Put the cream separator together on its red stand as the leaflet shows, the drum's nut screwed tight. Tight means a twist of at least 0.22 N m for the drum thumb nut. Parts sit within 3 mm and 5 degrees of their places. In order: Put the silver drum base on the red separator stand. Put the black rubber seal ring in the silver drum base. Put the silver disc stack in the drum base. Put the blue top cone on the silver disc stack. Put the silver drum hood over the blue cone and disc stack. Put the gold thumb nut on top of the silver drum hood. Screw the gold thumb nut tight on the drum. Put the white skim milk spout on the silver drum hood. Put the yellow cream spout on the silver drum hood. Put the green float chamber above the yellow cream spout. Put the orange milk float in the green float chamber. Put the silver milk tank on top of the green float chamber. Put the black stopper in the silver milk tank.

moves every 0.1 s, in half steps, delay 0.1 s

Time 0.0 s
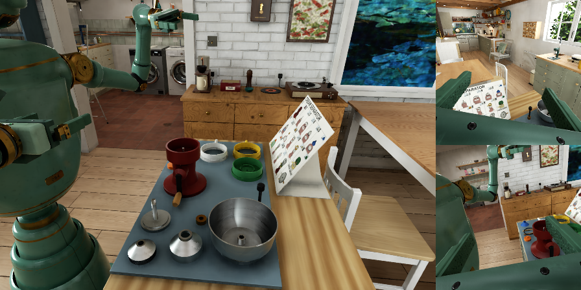C527 R419548376514507599599495486110e349572297 L471504502583507444445523420110e405569546

hold
B499503503
B497510512
L500500504 B494519523
R499498509 B491527534
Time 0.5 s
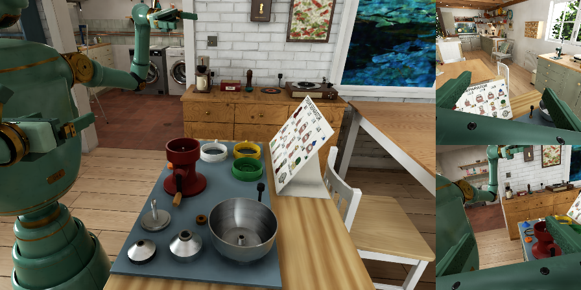C527 R421548382511507599599496490110e354572302 L468504510585507448448523418110e401569553

B489534541
B488537545
B488538547
B488537545
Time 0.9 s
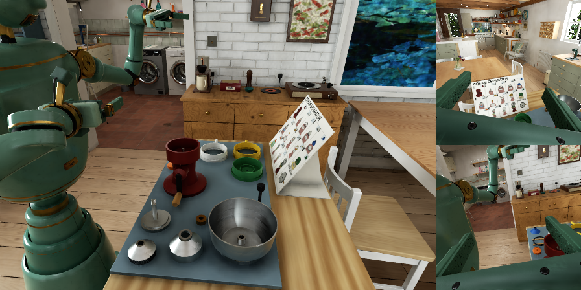C527 R426548411497507600600496503110e371572321 L457504544591507459459523412110e385569576

B489532539
B492525531
B495517521
B498508509
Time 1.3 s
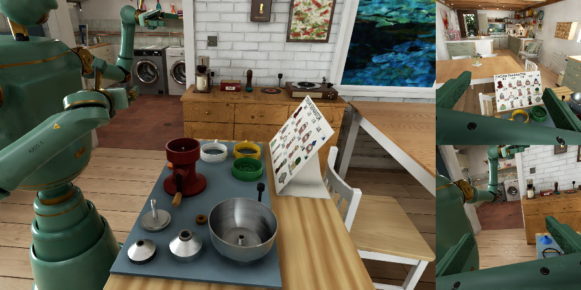C527 R427548432488508599599495512110e381572336 L445504567594507468467523408110e371569591

hold
hold
hold
hold
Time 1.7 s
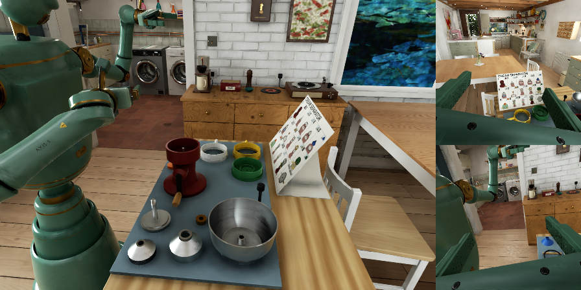C527 R427548431488507599599496513110e381572337 L445504567595507468468523408110e370569592

hold
hold
hold
hold
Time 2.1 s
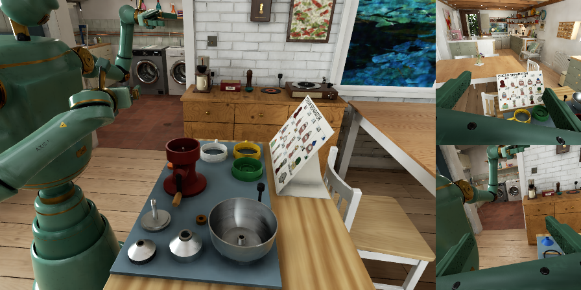C527 R427548432488507599599496513110e381572337 L445504567595507468468523408110e370569592

hold
R500504500 L500504500
R500514500e503522502 L501514498e499514502
R501530498e505542503 L503528499e499526502
R503542499e505552503 L504542500e502540501
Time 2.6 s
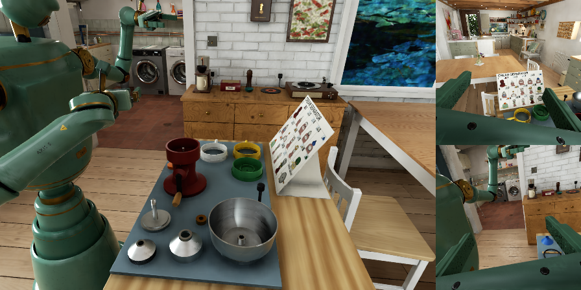C527 R427552431488507599599496513110e382577337 L445508567595507468468523408110e370572592

R502550501500500500500e503554502 L503552499e502550497
R500552500e503554499 L498552499e504552498
R500546500e505552499 L498546499e507546500
R500544500e505552499 L500544500499500502500e507544500
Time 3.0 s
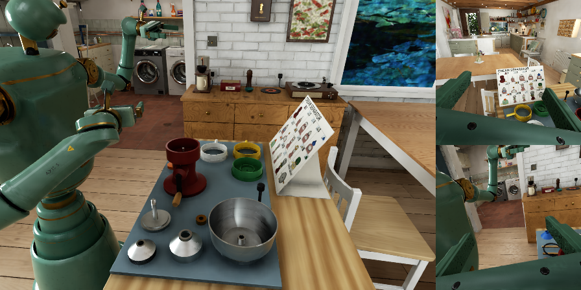C527 R428563431488507599599496512110e383589337 L446519567595507468468523408110e371583591

R500542500e505550499 L500542500e509542501
R498540499e507548497 L500540500e509542501
R497542501e507550497 L498540499e510544499
R497540501e507550497 L497540501e509544501
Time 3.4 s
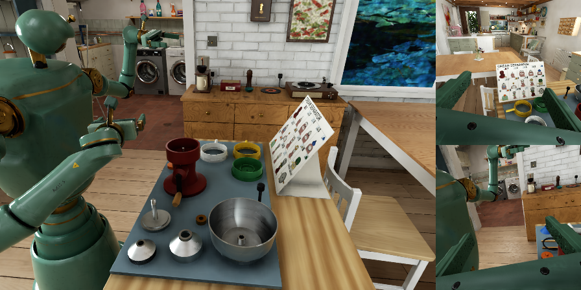C527 R428572432488508599599496512110e384600337 L446528567595508468467522408110e373593591

R497536501e508548498 L497536501e509542501
R497528501e511544497 L496528500501500498500e510534504
R496514500e510530499 L494514499e505520503
Re504512500 L496502500
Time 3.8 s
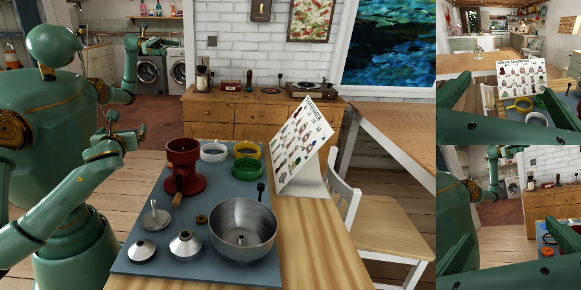C527 R428578432488507599599496512110e386609336 L445534567595507468468523408110e374600592

hold
hold
hold
hold
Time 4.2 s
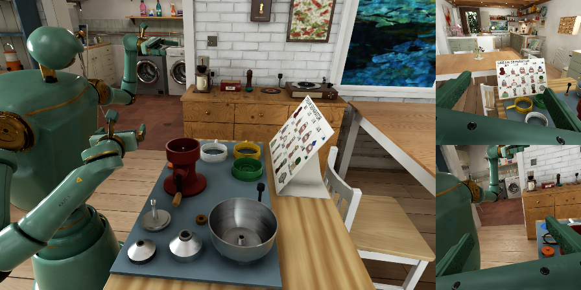C527 R427578432488507599599496513110e386609336 L445534567595507468468523408110e374600592

R507514488493510503460
R517526475488522504460
R523532467484528507460
R526534465483528508475
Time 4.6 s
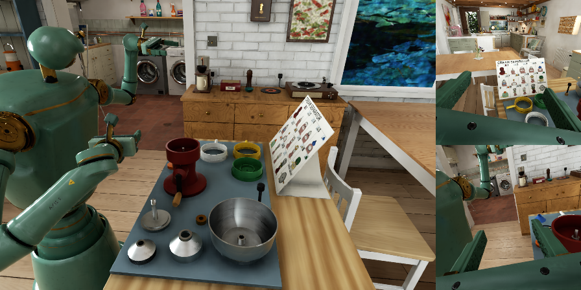C527 R431583427501515599600500500052e380605331 L445534567595507468468523408110e374600592

R526536465483528508500
R526538465483530508500
R525536464481530507500
R525534464481530507500
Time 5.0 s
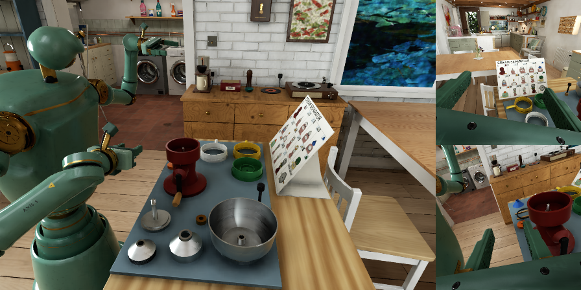C527 R436591419520528594597504478045e371597326 L445534567595507468468523408110e374600592

R525536464483530508500
R526538462483530508500
R526538462481530507500
R525538464481530507500
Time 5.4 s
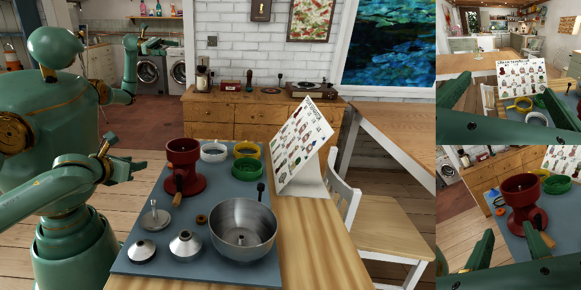C527 R442599411538541583590505456045e364588322 L445534567595507468468523408110e374600592

R524538465483530508500
R522540464483530508500
R524542465481530507500
R522542469481530507500
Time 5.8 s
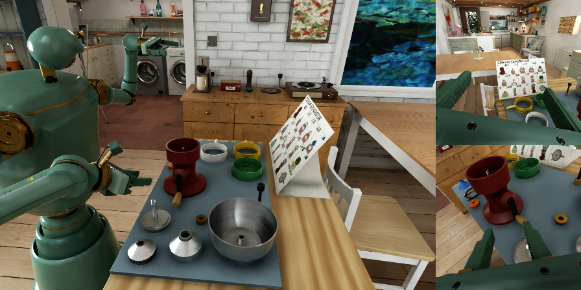C527 R447608403552554567577503437045e363584321 L445534567595507468468523408110e374600592

R518540478484526507500
R514534485487522506500
R509520494492514505500
hold
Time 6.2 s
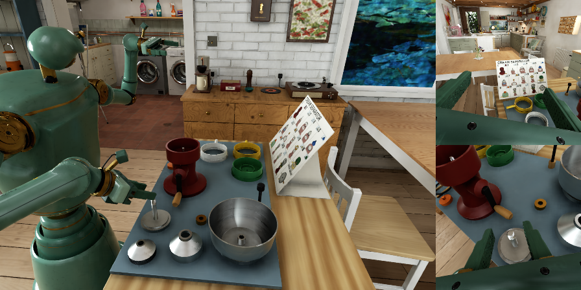C527 R451615400559561553567500425045e365588322 L445534567595507468468523408110e374600592

R500500500
hold
R500502500
R505512508
R511522516
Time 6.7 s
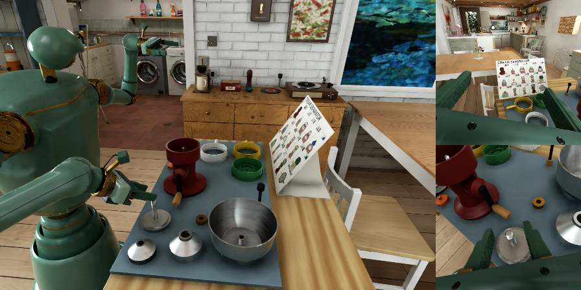C527 R451615400559562552566500425045e366589323 L445534567595507468468523408110e374600592

R515532518
R514538516
R508542510
R504542505
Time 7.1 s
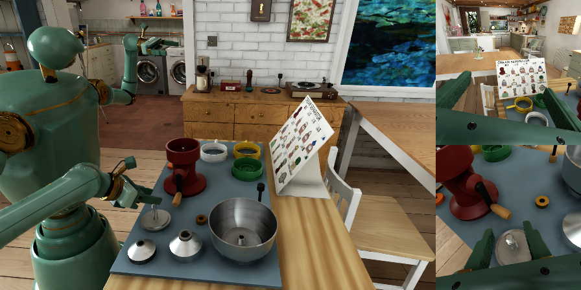C527 R454623404559562553567500425045e369597325 L445534567595507468468523408110e374600592

R502536501
R500524500
R498512499
hold
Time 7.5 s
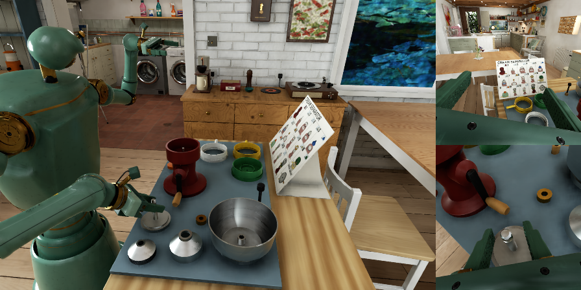C527 R454630404559562552567500425045e369599326 L445534567595507468468523408110e374600592

hold
hold
R500498500500502500462
hold
hold
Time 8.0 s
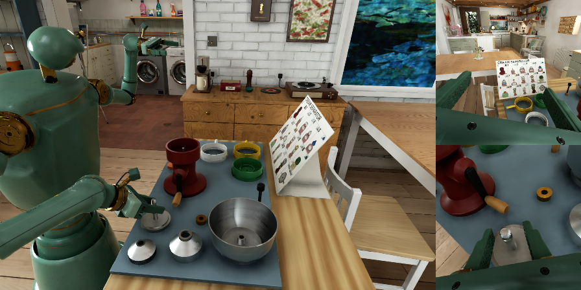C527 R454630404559562552566500425027e369599326 L445534567595507468468523408110e374600592

hold
hold
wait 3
R497482501
R499460502
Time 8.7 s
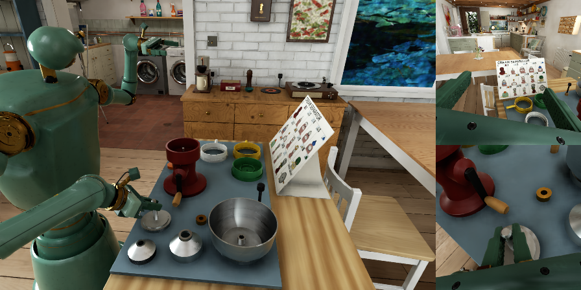C527 R454628404559562552566500425013e369599326 L445534567595507468468523408110e374600592

R501438503
R500424504498498499500
R502408508
R504398516
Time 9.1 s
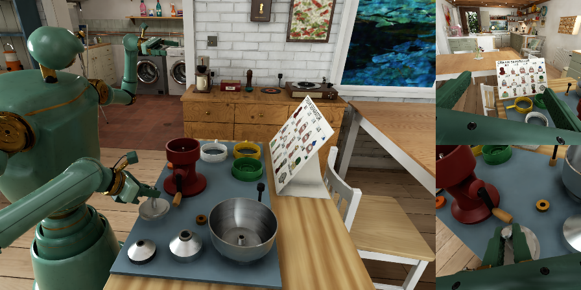C527 R454613405559562552566499425013e374595326 L445534567595507468468523408110e374600592

R507396527
R510398537
R516406550
R520416564
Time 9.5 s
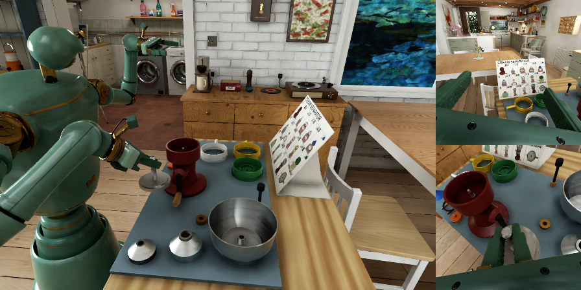C527 R457591413559562552566499425013e390591331 L445534567595507469468523408110e374600592

R526432579
R529450590
R532468597
R531480599
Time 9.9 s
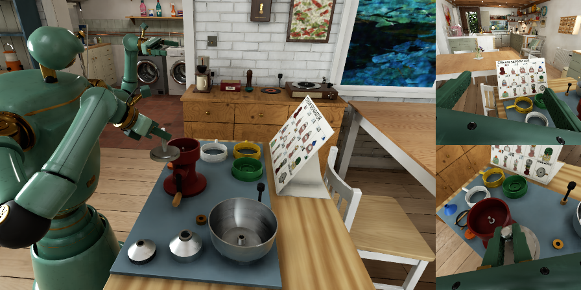C527 R463580432559562551566499425013e412585346 L445534567595507469468523408110e374600592

R530490593
R527498582503500499500
R524508568
R517520553
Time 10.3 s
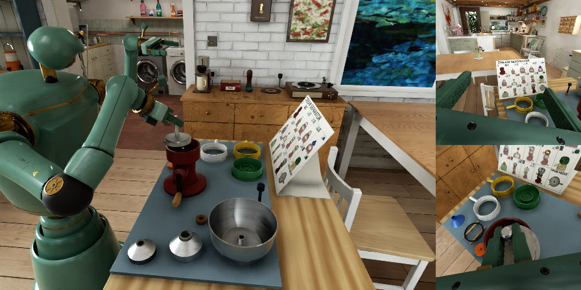C527 R470580450559562552566500425013e423582361 L445534567595507469468523408110e374600592

R510526530
R503528511
R500518500
hold
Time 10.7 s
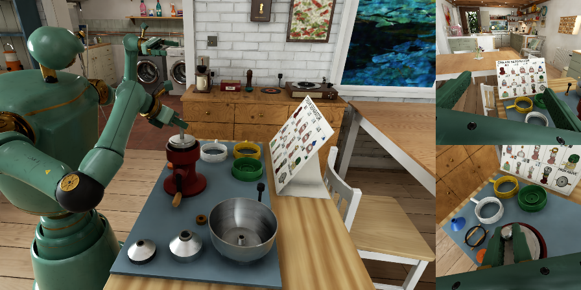C527 R471585454559562552566500425013e424586364 L445534567595507468468523408110e374600592

hold
hold
R500502500
R500508500
R500510500
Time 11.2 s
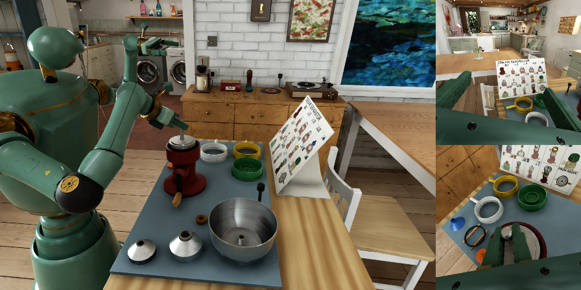C527 R471586454559562552566500425013e424586364 L445534567595507468468523408110e374600592

R500508500
R497508501
R497508501
R498508499
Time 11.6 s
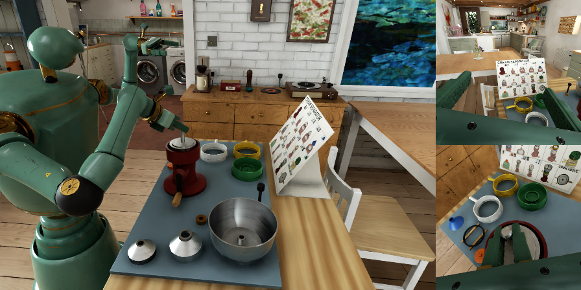C527 R471588454559562552566500425013e424588363 L445534567595507468468523408110e374600592

R498508499
R498510499
R500510500
R500514500
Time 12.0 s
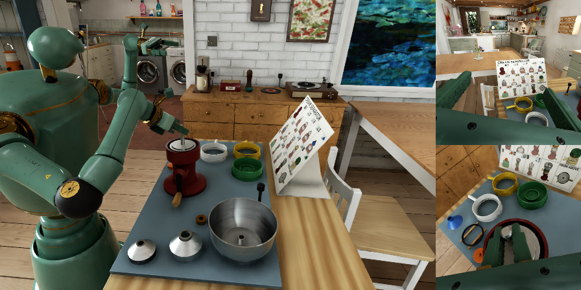C527 R471591454559562552566500425013e423589363 L445534567595507468468523408110e374600592

R497520501
R498520499
R498516499
R498510499
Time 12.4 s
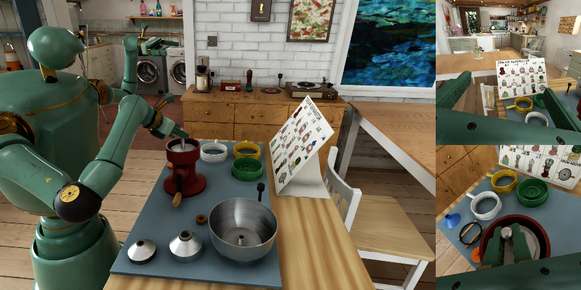C527 R471595454559562552566500425013e422592362 L445534567595507468468523408110e374600592

hold
hold
R500500500499500502523
hold
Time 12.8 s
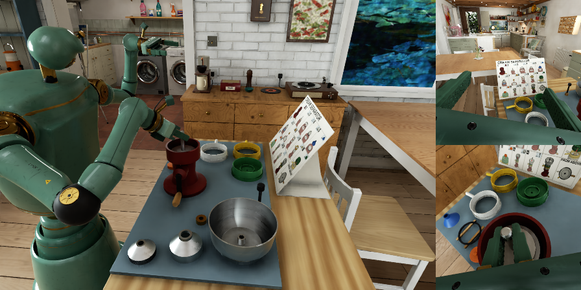C527 R471596454559561552566500425014e422593362 L445534567595507468468523408110e374600592

hold
hold
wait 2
R489484491 L506516490501502503460
R481468481 L515534479502504508460
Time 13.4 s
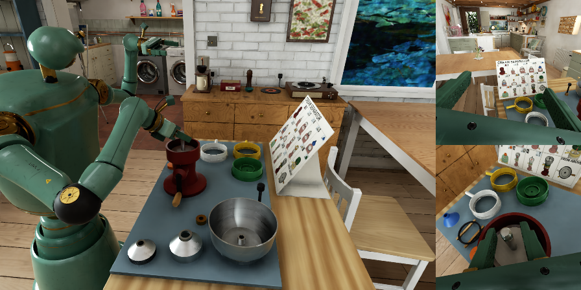C527 R471596454559562552566500425036e422592362 L445534567595507468468523408110e374601592

R484454469501504498500 L522550469503504511460
R493450458501510498500 L527564460503506514475
R501476433500514500500 L533576454504508516500
R508510411500516500500 L536584449505508519500
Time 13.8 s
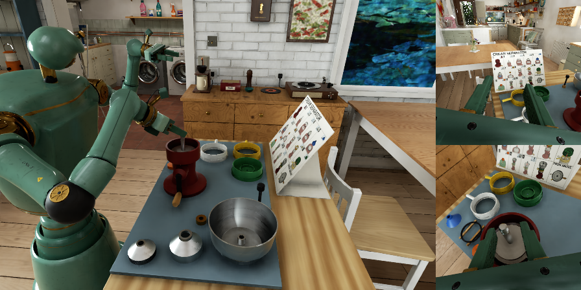C527 R469586446562561549563500422036e419587355 L451547559592516465462522410046e373605590

R510534403500518500500 L534588444505508519500
R509544405501518498500 L532586444505508519500
R508550406501518498500 L529588445505508519500
R509552409500520500500 L526588443505506519500
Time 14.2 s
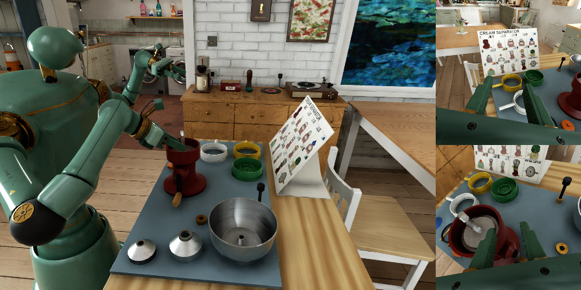C527 R471594426568561541552500415036e405593342 L459566548587530460454519413046e372607589

R508550414498518499500 L519590442505506519500
R507548420498516499500 L514590438505508519500
R505542430501514498500 L510588438505508519500
R505534442501512498500 L504588437505508519500
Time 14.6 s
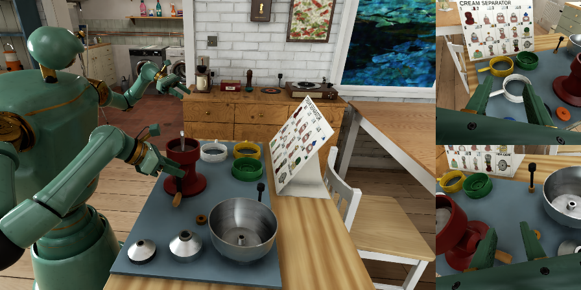C527 R472605407573560532541500409036e392596333 L463586534579544457447514417046e372607589

R505526454500510500500 L499588436505508519500e516494500
R503520464500508500500 L495586436505508519500e523494500
R501512479 L493586435505508519500e530494497
R500504493500502500500 L492586436505508519500e536504491
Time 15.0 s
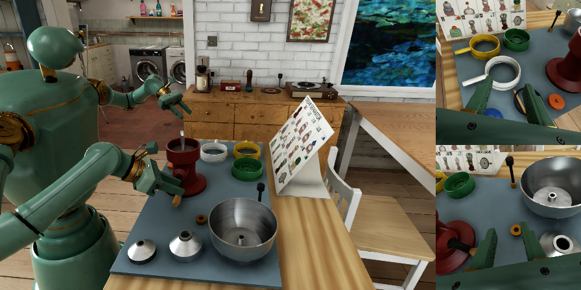C527 R473611398575560528535500406036e386597330 L463605520569556454440509420046e377606589

L493582442506508518500e538518484
L496578446504508516500
L498568454502506515500
L499560464503504514500
